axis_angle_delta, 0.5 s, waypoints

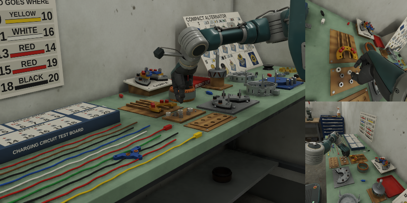R 559 -109 52, -1 0 -100, 82 -57 0, 7, tips 16 30 123, 16 61 124, 6 43 74, -10 40 66, -21 39 59. Base. Camera -178 815 368, 66 -71 -27, -74 -67 -4

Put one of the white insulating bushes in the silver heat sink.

position: -0.4 -0.2 -1.6; rotation: -0.19 0.65 -0.73 0.3; gripper: 1.4; thumb: 0.0 -0.4 0.2; index: 0.0 0.6 0.1; middle: 0.0 0.0 0.1; ring: 0.0 0.0 0.1; little: 0.0 0.0 0.1
base: 0.0 0.0 0.0
